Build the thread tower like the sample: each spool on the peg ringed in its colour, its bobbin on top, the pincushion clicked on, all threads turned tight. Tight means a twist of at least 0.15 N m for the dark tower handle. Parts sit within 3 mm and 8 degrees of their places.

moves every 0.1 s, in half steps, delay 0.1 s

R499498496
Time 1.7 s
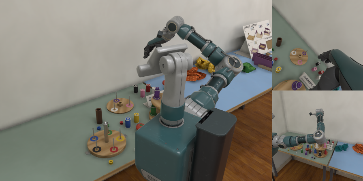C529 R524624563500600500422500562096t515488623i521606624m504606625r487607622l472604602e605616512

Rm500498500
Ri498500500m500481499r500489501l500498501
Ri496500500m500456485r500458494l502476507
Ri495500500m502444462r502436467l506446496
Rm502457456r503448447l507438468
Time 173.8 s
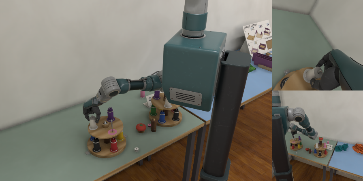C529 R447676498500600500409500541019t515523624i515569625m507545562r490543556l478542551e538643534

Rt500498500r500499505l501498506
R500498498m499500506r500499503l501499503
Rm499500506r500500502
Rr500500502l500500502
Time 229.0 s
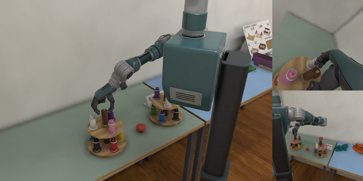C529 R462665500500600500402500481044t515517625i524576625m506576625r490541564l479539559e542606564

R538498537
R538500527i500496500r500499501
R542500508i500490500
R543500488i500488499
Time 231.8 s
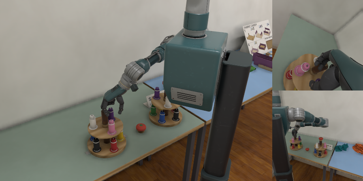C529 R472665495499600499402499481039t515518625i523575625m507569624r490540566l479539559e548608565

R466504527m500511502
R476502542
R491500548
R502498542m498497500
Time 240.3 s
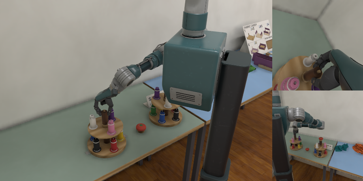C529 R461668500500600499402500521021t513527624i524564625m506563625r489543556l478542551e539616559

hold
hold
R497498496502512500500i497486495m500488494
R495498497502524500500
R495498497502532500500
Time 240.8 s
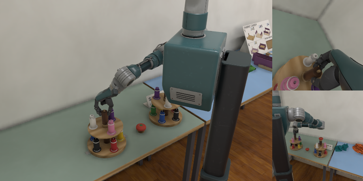C529 R461668500500600499403500523021t514528624i524564625m505562625r489543556l478542551e539617559

R496498499502532500500
R498496498500520500500
Rt511530489m501489495
hold
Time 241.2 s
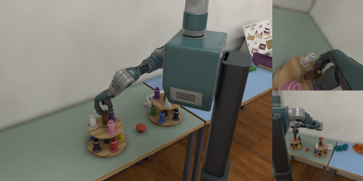C529 R461668500501600500409501541021t512527624i524564625m505562625r489543556l478542551e536620555

R498496498502502502500
hold
hold
R497498496500514500500
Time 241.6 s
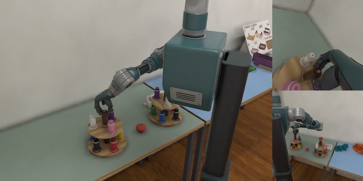C529 R461668500500600500409500541021t514527624i524564625m506562625r489543556l478542551e535620555

R497498496500528500500
R497498496500534500500e479516479
R497498496500532502500
R497498496500522502500t513530489
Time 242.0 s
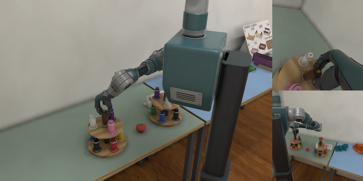C529 R461668500501600500416501554021t512527624i524564625m506562625r489543556l478542551e533623552

hold
Rt515530489
hold
hold
R495496495t508516496i499493498m499494498
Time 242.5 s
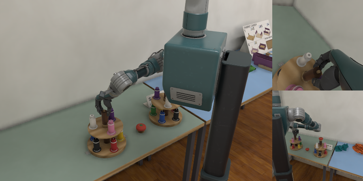C529 R461668500500600500421500561021t512527624i524564625m507562625r489543556l478542551e532624551

Rt499500500i500499500m500499500
R495494497t500499500i500501500m500501500
R497494496t501499500i500502500m501502500
Rt502500500i500503500m500503500
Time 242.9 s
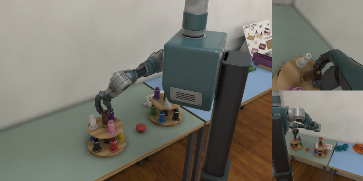C529 R461668500500600500421500562025t509523624i524564625m506563625r489543556l478542551e531624550

R501496496t502500500i500504500m500503500
R502496498t503495499i500509500m500509500r500498504l501498502
R502496498t504495499i500507500l501498503
R502496498t504496499m500507500r500498507l501498506
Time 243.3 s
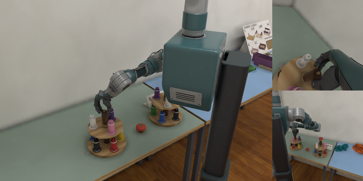C529 R461667500500600500422500562034t512521624i524571625m507569625r490542557l478541552e531624550

R502496498t502500500r500500504
Rt501501501r500500504
Ri500500501l500500502
Rr500500502l500500502
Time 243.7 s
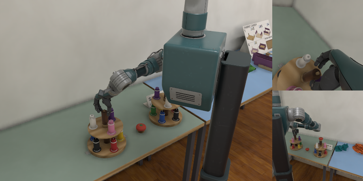C529 R461666500500600500422500562040t515519624i524574625m507574625r490541564l479539557e531624551

Rt500501500r500500502
hold
Rr500499501
hold
Rl500500501
R501496496t500498500i500503499m500502500
R502480498t500492500i500508499m500508500
R502464502t500486500i500514500m500513500
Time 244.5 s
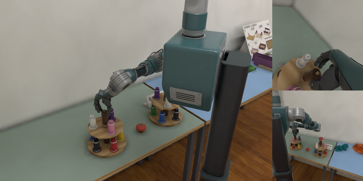C529 R461666500500600500422500562041t515519624i524575625m507575625r490540566l478539560e531624551

R509468517500496500500t500487500i500513500m500513500
R518484538500490500500m500508500
R531508562500482500500e575458556
R548530578500478500500e606450561
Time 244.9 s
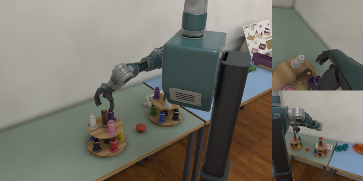C529 R463661506500600500419500558068t515506624i524589625m507588625r490540566l478539560e534621554

R562546580500474500500e623446555
R573554570500472500500
R581562555500472500500
R585568542500474500500
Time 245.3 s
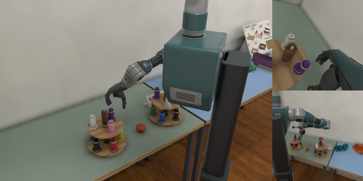C529 R476671522500600500409500542069t515505624i524589625m507589625r490540566l478539560e557610565

R589572525500474500500
R591572515500476500500
R589570503500478500500
R582566496500480500500
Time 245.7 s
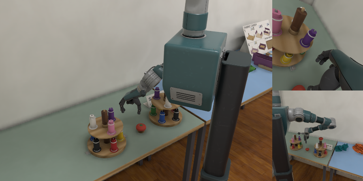C529 R495686527500600500403500525069t515505624i524589625m507589625r490540566l478539560e576602567

R557556492500486500500
R533546493
R511526494498498500500
hold
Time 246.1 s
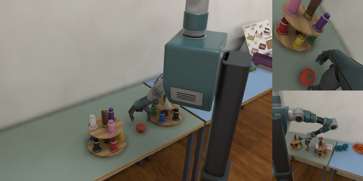C529 R505697526500600500401500516069t515505624i524589625m507589625r490540566l478539560e582602566

hold
hold
R502514500
R502530500
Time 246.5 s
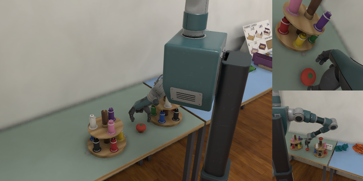C529 R505698526500600500401500516069t515505624i524589625m507589625r490540566l478539560e582602566

R502542498e487520496
R502544498
R500538498
R500526498
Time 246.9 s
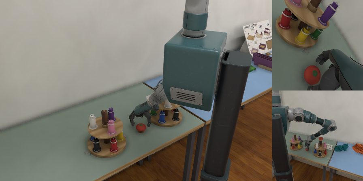C529 R505706527500600500401500516069t515505624i524589625m507589625r490540566l478539560e580606565

R502512498
hold
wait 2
Rt500505500i500494500m500495500
hold
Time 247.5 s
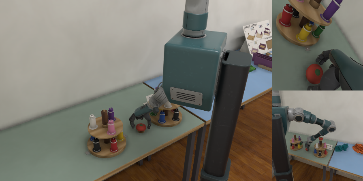C529 R505709527500600500401500516069t515505624i524589625m507589625r490540566l478539560e580609564

Rt500505500i500494500m500495500
Rt500505500i500494500m500495500
Rt500504500i500494500m500495500
Rt500504500i500495500m500495500
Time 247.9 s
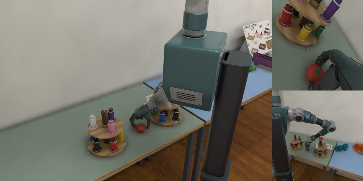C529 R505709527500600500401500516055t515511624i524581625m507582625r490540566l478539560e580609564

Rt500504500i500495500m500495500
Rt500499500i499500500m500495500
Rt501500500m499500500
Rt501514499i499494500m500495499r500500499l501500499
Rt502529495i499487498m500490497r500500497l501500497
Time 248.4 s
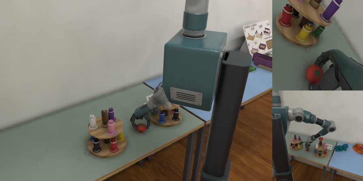C529 R505709527500600500401500516052t515511624i523578625m506577625r490540566l478539560e580608564

R500500498t502537490i499482496m500484495
R498492498m499483495r500500497
R496476499t503536490i498480496m499481495r500500497l501500498
R486452500502496502500l501501498
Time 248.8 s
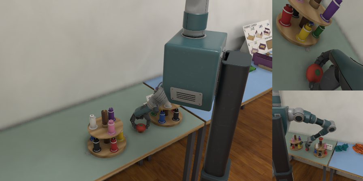C529 R505708527500600500401500516047t515516624i524577625m506577625r490540563l479539557e580608564

R468432501502492500500r500500497l501501498
R452418501500488500500r500501497l500500498
R445410500500486500500
R445408498500486500500r500501497l500500498
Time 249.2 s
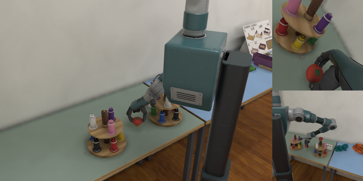C529 R499696527500600500401500511047t515515625i524577625m506577625r490540560l479540554e579602566

R445406494500486500500
R446404490500486500500
R449404485500486500500r500501499l500501498
R451404481500484500500
